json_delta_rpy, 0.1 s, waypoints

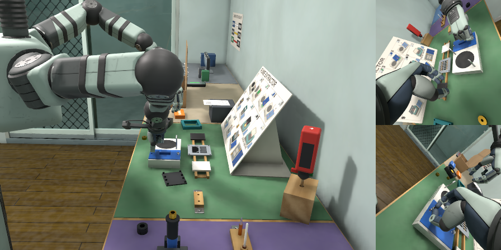R 386 -126 45, -3 5 -100, 52 85 3, 0, tips 15 29 91, 16 45 92, 5 38 53, -8 36 47. L 528 11 126, 0 0 -100, -20 98 0, 20, tips 12 -23 105, 20 -55 106, 5 -56 105, -9 -34 56. Base. Camera -9 -966 495, 49 79 -36, 85 -52 3

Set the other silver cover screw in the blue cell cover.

{"right": {"position": {"x": 0.2, "y": -0.5, "z": -1.7}, "rotation": {"roll": -0.9, "pitch": -0.4, "yaw": 0.0}, "thumb": {"thumb_x": 0.7, "thumb_y": 5.0, "thumb_z": -2.5}, "index": {"index_x": 1.1, "index_y": -4.4, "index_z": -2.6}, "middle": {"middle_x": 0.0, "middle_y": -0.8, "middle_z": -0.1}, "ring": {"ring_x": 0.0, "ring_y": -0.9, "ring_z": 0.8}}, "left": {"position": {"x": 0.0, "y": -0.4, "z": 0.6}, "rotation": {"roll": -0.4, "pitch": -0.2, "yaw": 0.6}, "thumb": {"thumb_x": 0.1, "thumb_y": -0.1, "thumb_z": -0.8}, "index": {"index_x": 0.2, "index_y": -0.2, "index_z": -0.7}, "middle": {"middle_x": 0.0, "middle_y": -0.2, "middle_z": 0.1}, "ring": {"ring_x": 0.0, "ring_y": -0.2, "ring_z": 0.0}}, "base": {"forward": -0.3, "left": 0.1, "turn_left": 0.0}}
